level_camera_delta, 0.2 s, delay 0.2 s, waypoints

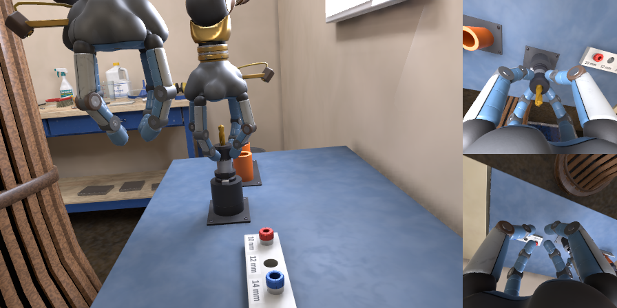R -148 87 466, 0 100 0, 42 0 91, 32, tips 0 -26 179, 26 0 179, 0 26 179, -26 0 178. L -35 188 678, 0 100 0, 85 0 -53, 35, tips 0 28 178, 29 0 178, 0 -27 179, -26 0 178. Camera 330, -2 28 96, 100 9 0

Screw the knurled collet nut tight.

R500501501500500500499t500499500i500500500m500500500r500500500 L500500501500599500486t500481490i472502485m501529483r527500485
